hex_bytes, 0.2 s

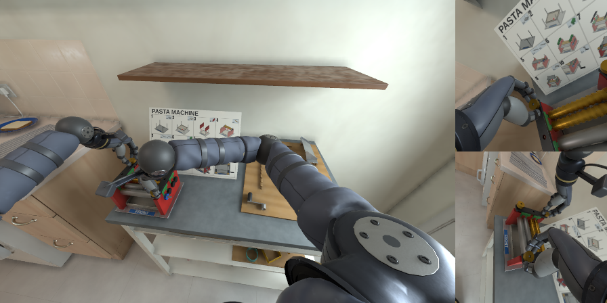R -236 406 302, 0 100 0, -74 0 67, 24, tips 14 27 125, 24 64 126, 6 66 126, -10 42 56, -22 42 51. L -383 406 454, 0 100 0, -3 0 -100, 24, tips 16 -27 125, 25 -66 126, 6 -66 125, -10 -43 56, -22 -42 51. Base. Head -33 39. Camera 545, 0 63 78, 100 0 0

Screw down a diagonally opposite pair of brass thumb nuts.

7FC7F98027FE7F63D8B5680080080080081280080080080080280180E8008008007FD8038037F67FF3D1B1A7FE8218008007E87FF8007F37FE8068068187FB80D80E800800800800800
